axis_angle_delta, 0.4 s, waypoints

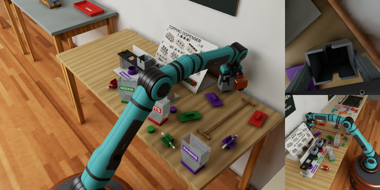R 1019 61 72, 7 16 -98, 92 -39 0, 73. Base. Camera -52 -683 1000, 41 65 -64, 83 -56 -4

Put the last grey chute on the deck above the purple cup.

position: -2.0 0.8 6.9; rotation: -0.25 0.09 0.96 0.6; gripper: 6.4
base: 0.0 0.0 0.0
